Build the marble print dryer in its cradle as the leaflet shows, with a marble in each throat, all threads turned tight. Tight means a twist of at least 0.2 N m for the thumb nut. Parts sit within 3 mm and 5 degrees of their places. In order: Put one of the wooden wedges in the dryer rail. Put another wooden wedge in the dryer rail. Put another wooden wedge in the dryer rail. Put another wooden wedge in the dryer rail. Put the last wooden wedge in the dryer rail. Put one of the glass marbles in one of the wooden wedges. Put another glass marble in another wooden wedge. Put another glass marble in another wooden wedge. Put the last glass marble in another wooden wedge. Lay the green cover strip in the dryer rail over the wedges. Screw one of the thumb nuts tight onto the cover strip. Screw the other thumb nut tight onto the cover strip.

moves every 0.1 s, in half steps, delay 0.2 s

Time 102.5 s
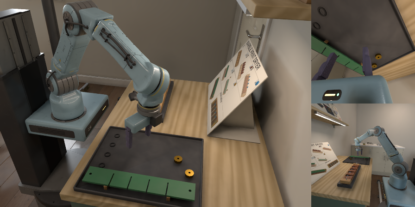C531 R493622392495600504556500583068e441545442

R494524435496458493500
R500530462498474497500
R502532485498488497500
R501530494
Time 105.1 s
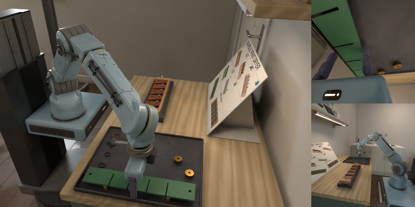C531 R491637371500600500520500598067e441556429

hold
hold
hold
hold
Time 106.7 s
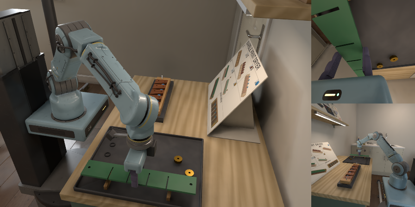C531 R491627372500600500520500598055e439552432

R511482576500528500500
R514492600500536500500
R514498612500542500500
R516500618501546502500
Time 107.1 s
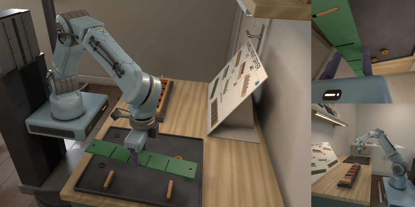C531 R492620385500600500537500593055e439543443

R515498616501546502500
R515500616501544502500
R515500616500544500500
R516500615500544500500
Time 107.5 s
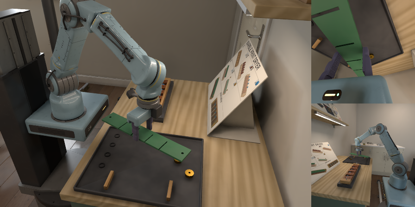C531 R496620410500600500567500575055e438535459

R515500616500544500500
R517500620501546502500
R516498618501546502500
R516498615500544500500
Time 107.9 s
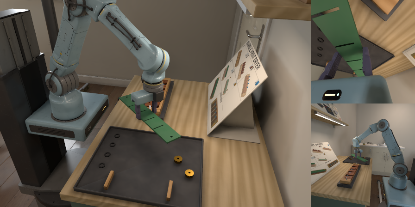C531 R500620436500600499588500548055e437530473

R514500615502544499500
R514500619502546499500
R515502616501546502500e500498538
R515504609501542502500
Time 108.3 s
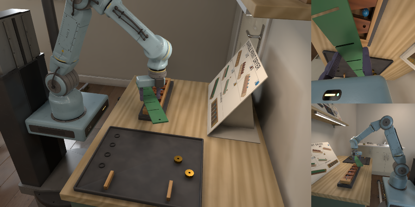C531 R503620461500600500599500516055e436528484

R512508594500536500500
R510510572500528500500
R507512548500518500500
R502512522502510499500
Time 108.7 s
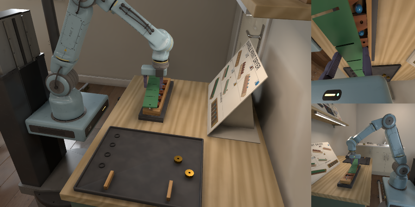C531 R506622484500600500599500486055e437528492

R500510507
R500508500
hold
R500502500
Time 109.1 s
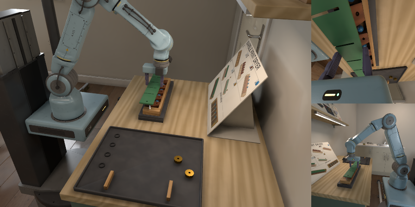C531 R507624488500600500598500479055e439528493

hold
hold
hold
hold
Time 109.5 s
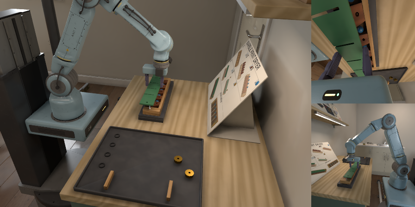C531 R507625488500600500598500479055e439529493

R506500498
R512500497
R515502498
R513502499
R507504500
R502506499
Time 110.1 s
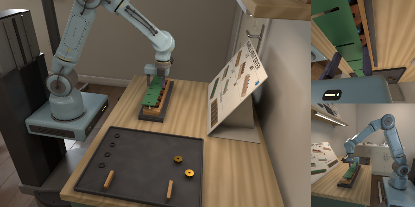C531 R510625488500600500598500479055e441530492

R500506500
R500508500
R500508500
R500508500
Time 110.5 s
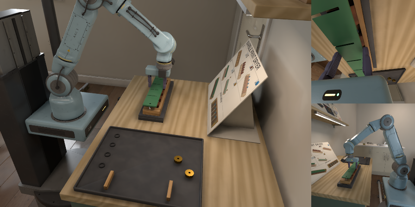C531 R510626488500600500598500479055e442530492

hold
R500502500
hold
hold
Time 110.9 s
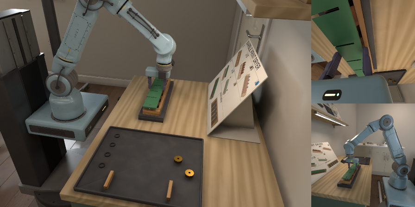C531 R510628488500600500598500479055e443530492

R500506500
R500512500
R500516500
R500512500
R500506500
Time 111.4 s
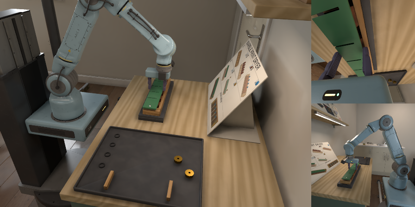C531 R510629488500600500598500480055e444531492

R500502500
hold
hold
R500500500500500500511
R502500499
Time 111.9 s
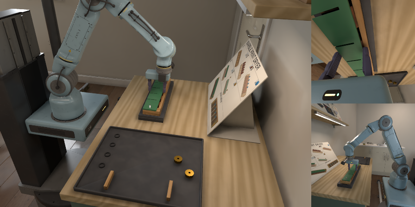C531 R510631488500600500598500479055e444531493

R504500500
hold
hold
hold
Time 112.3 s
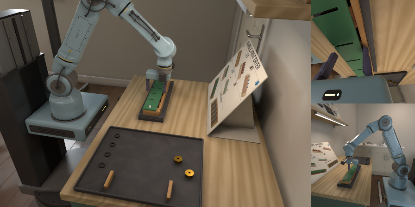C531 R511631488500600500598500479066e445532493

R500488500
R500476500
R501464494500496500500
R503458486500492500474
R505468463500480500500
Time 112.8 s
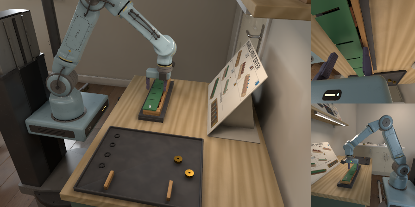C531 R511627488500600500598500480066e442530492

R509484440500466500500
R514498410501450502500
R516498390500438500500
R518500379500434500500
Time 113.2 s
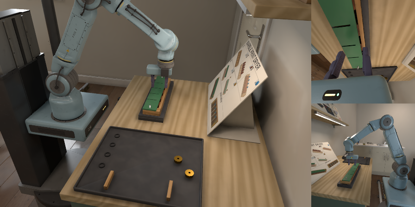C531 R512622478500600500600500500040e442531486

R517500378500430500500
R518502379500430500500
R517500378499430498500
R518500379499432498500
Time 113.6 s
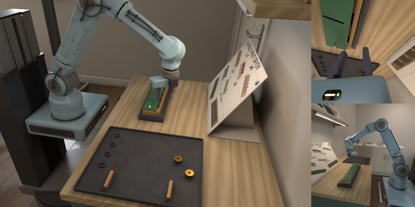C531 R516621452499600500587500549040e447535473

R518500379499432498500
R519500377500430500500
R517500378500430500500
R517500378499430498500
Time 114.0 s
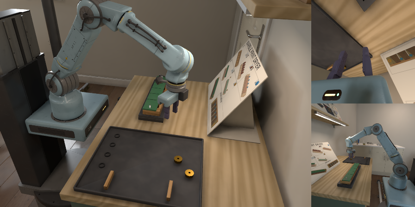C531 R519622425500600500552500586040e451544456

R517502378499432498500
R517506385499436498500
R515514393500440500500
R511520410500448500500
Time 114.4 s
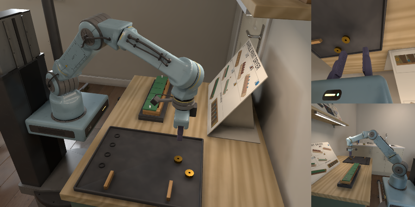C531 R523622398500600500503500600040e456558440

R510528434499462498500
R508530464499478498500
R505536485
R503532498500498500500
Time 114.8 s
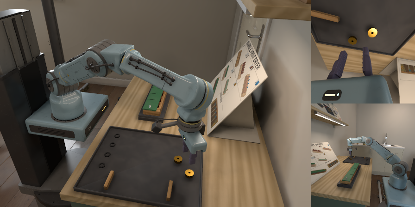C531 R525626381500600500469500595040e461573431

R500526500
R500518500
R500510500
hold
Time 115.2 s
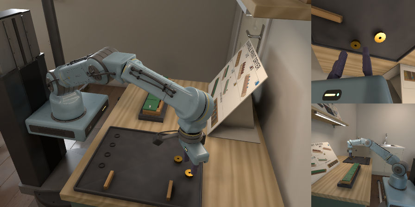C531 R525633380499600500467500594040e461575430

hold
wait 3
R502506499
R502512499
R502516499
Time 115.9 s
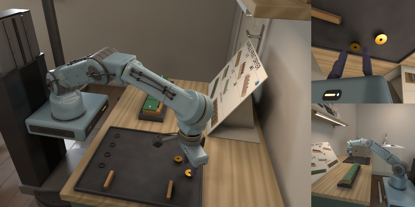C531 R525634380500600500467500594040e461575430

R502514499
R502518496
R502522496
R501520494
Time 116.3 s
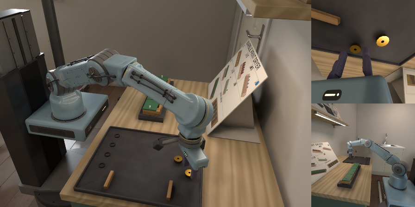C531 R526637380500600500467500594040e462577429

R503512493
R501506494
hold
hold
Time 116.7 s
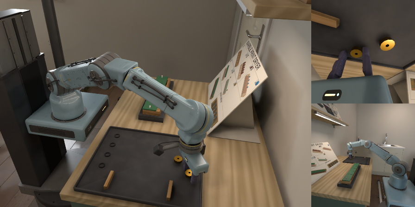C531 R526640378500600500467500594040e462579428

R502500499499500498478
hold
hold
hold
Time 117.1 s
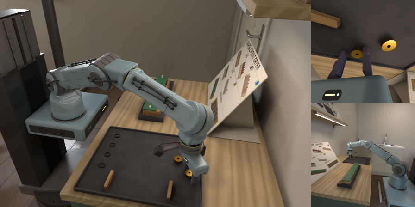C531 R526641378500600500467500594031e462579428

hold
hold
R498488501500500500490
R498474501
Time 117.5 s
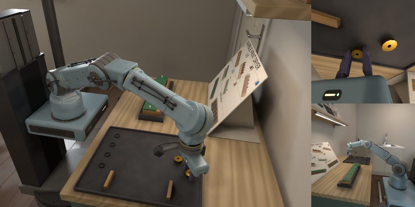C531 R526641378500600499467501594026e462579428

R500452500
R500434500501498502500
R495424510501492502500
R491432523500482500500
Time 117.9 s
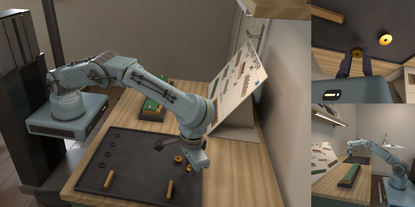C531 R526631378500600500466500594026e462577429

R482454540500464500500e462436515
R473476555500450500500e450422518
R467486568500442500500e445418525
R463492580500432500500
